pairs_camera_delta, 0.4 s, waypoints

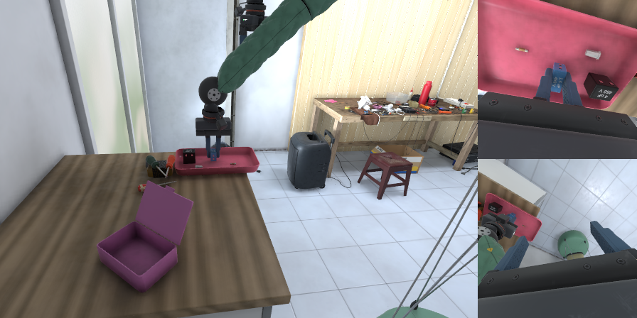R 50 -372 951, -4 89 45, 59 -35 73, 110. L -87 -18 905, -4 89 45, -99 3 -16, 19. Camera 434, 4 -89 -45

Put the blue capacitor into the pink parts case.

R: position x=+1 y=-1 z=+0 rotation rx=+0.1 ry=+0.0 rz=+0.0 | L: position x=-16 y=-38 z=-56 rotation rx=+0.0 ry=+0.0 rz=-0.1 grip=-19
